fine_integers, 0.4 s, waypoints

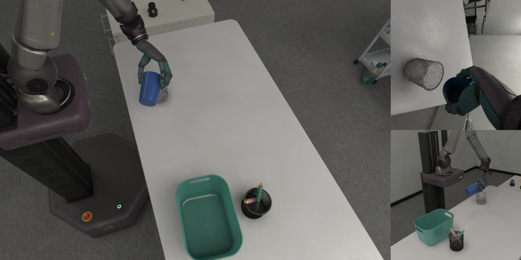R 370 12 860, -38 -62 -68, 90 -41 -13, 61, tips 15 8 124, 21 83 125, 4 86 125, -12 82 121, -28 81 110. Camera 312 -598 1574, 17 47 -87, 95 -32 2
37029,1221,86041,21581,14807,-10352,6140,1520,781,12412,2059,8283,12544,386,8559,12526,-1241,8196,12137,-2795,8090,10962

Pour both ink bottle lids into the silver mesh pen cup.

37660,1854,84841,18790,14100,-12279,4703,1470,3087,12134,2012,6959,12438,414,7838,12416,-1184,7822,12087,-2792,8086,10961
